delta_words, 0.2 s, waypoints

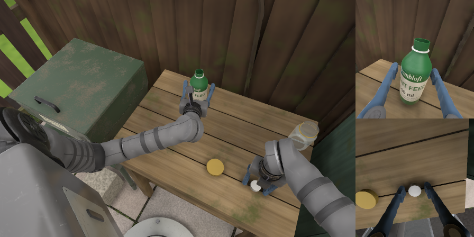R 232 764 210, 0 100 0, 86 0 -50, 56. L 53 682 590, 19 26 95, 98 0 -20, 96. Camera 781, -4 84 54, 100 5 0

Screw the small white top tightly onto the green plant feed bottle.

R right 0 tipaway 0 close 35 L right 0 tipaway 0 close 35
